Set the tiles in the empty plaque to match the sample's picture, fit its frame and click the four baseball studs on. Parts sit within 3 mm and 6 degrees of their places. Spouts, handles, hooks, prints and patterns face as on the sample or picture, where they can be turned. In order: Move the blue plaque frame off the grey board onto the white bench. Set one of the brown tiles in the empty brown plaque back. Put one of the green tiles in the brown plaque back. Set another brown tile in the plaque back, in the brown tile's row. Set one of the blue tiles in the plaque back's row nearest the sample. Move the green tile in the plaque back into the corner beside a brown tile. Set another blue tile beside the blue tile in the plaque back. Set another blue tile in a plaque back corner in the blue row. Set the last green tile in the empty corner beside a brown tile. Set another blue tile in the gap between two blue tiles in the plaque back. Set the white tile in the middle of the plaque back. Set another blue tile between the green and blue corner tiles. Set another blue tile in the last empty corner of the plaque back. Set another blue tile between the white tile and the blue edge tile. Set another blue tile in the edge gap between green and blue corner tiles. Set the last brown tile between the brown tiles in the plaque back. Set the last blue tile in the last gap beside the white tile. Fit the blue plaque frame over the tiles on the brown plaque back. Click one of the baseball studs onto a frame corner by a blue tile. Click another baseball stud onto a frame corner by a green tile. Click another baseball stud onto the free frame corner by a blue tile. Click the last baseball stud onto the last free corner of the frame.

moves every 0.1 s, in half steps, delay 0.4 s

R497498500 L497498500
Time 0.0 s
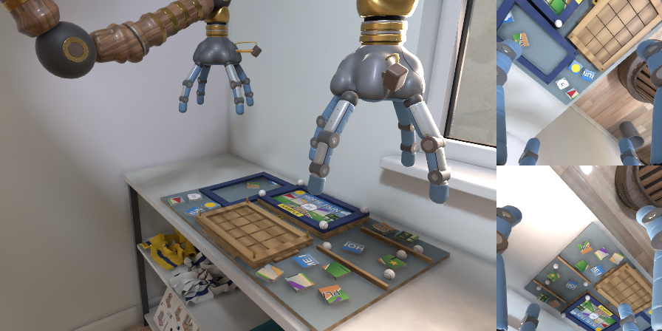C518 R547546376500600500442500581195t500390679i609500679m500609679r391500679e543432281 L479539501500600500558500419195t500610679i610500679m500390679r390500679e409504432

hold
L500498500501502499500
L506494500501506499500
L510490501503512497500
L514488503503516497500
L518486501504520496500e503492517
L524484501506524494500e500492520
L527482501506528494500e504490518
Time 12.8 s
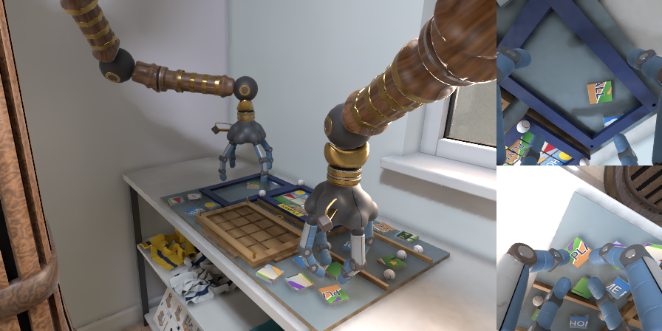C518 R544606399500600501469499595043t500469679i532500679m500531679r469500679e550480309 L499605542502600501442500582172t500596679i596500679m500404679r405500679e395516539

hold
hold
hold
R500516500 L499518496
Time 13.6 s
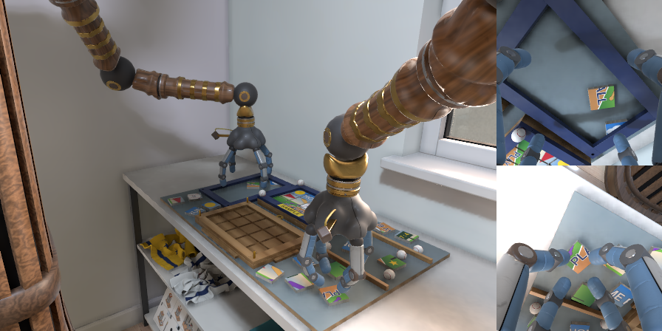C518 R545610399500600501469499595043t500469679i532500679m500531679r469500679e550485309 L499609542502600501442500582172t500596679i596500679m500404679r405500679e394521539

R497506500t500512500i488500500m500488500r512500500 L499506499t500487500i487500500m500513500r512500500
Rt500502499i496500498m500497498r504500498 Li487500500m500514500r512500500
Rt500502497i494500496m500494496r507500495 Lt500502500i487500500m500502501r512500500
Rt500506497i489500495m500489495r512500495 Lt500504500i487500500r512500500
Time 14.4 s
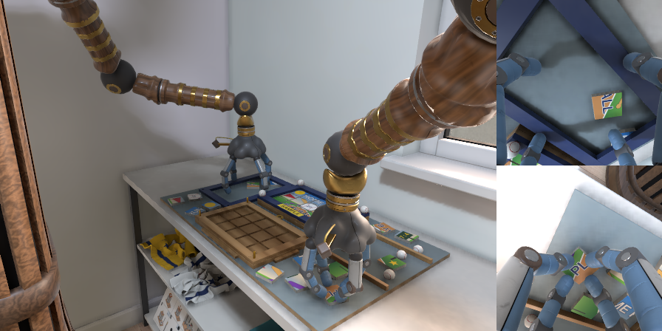C518 R545617399500600501469499595028t500477677i526500678m500525678r475500678e549489311 L500616541503600502442500582163t500590678i578500678m500408678r420500679e396523537

Ri483500492m500483492r518500492 L496504501m500533500
Rt500511495i481500491m500482491r519500491 Li493500499r507500499
Rt500512494i480500490m500481490r520500490
R499502499t500513493i479500489m500480489r521500489 L496502501
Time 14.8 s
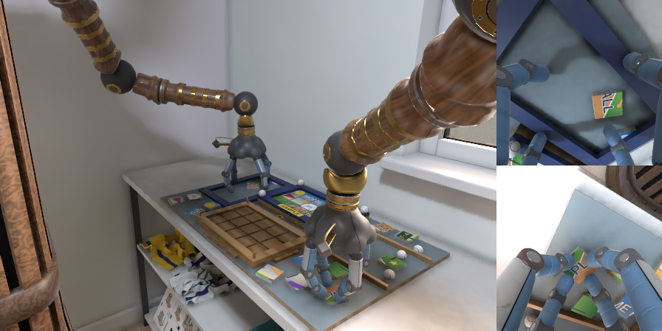C518 R545617399500600501469499595027t500478679i525500679m500524679r475500680e549489311 L500616541503600502442500582161t500590679i563500678m500409678r436500678e396523537

R497492500t500514493i478500488m500479489r522500488 L496490501
R494478506500498500500i477500488m500478488r523500488 L496474504500500500500
R484458516500492500500t500515492i476500487m500477487r524500487 L489454514
R473446527500482500500t500516491i475500486m500476486r525500486 L476440530
R457446545501460499500 L457438556
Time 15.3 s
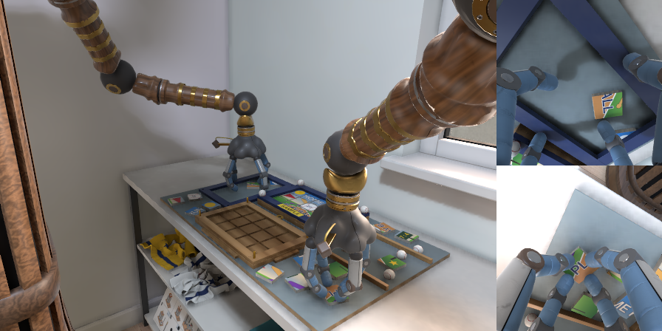C518 R545617399500600501469499595027t500478679i525500680m500524679r476500680e549489311 L500616541503600502442500582161t500589678i552500676m500409678r447500677e396523537

R446452562499440499500 L445444580499500501500e459462532
R438462570499434499500 L435462593497500503500e457462531
R436470575500436500500 L432480599e459468524
R433478575500438500500 L432496599499500501500
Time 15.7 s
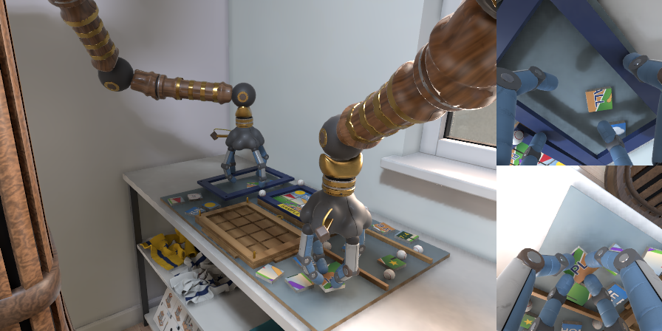C518 R542609402499600501462499593027t500478679i525500680m500524679r476500680e552485312 L498607545503600502442500582161t500589678i552500676m500409678r447500677e392521539

R432482576500440500500 L432506596500498503500
R429488576500442500500 L432524593500498503500
R429492579500442500500 L439540586500500503500
R430498580500442500500 L450552569
